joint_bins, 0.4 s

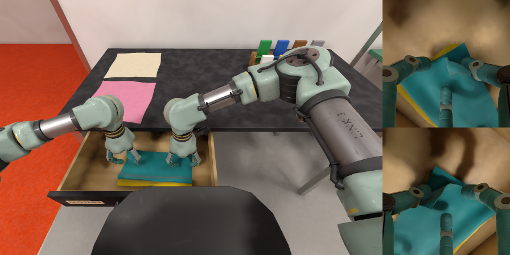R joints 95 6 -115 102 111 -77 -63, 417 27 719, 0 0 -100, -100 0 0, 45, tips 0 -30 146, 26 15 146, -26 15 147. L joints 65 49 -75 116 112 -115 -77, 428 234 719, 0 0 -100, 100 0 0, 45, tips 0 31 147, 26 -15 147, -26 -16 146. Torso joints 227. Base. Head 0 49. Camera 104 2 1260, 66 0 -75, 0 -100 0

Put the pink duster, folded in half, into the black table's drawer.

134 129 130 131 134 126 128 80 128 128 128 128 128 128 128 128 128 136 129 127 131 136 125 132 80 128 128 128 128 128 128 128 128 128 128 128 128 128 128 128
